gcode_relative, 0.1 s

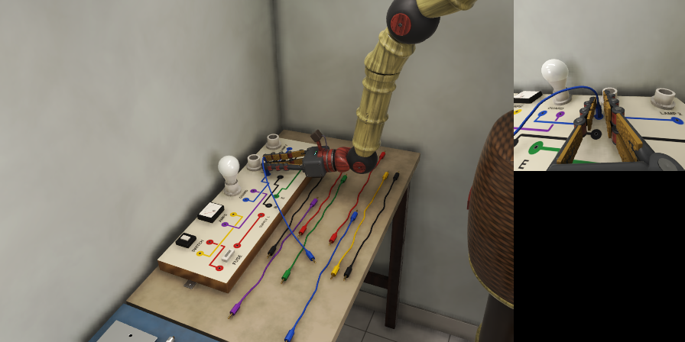R 761 -86 73, 97 12 -20, 12 -99 0, 18. Base. Camera 145 1004 878, 43 -71 -55, -88 -46 -9

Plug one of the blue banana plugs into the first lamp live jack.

G91 G1 X0.0 Y0.0 Z0.0 A0.0 B0.0 C0.0 S20.0
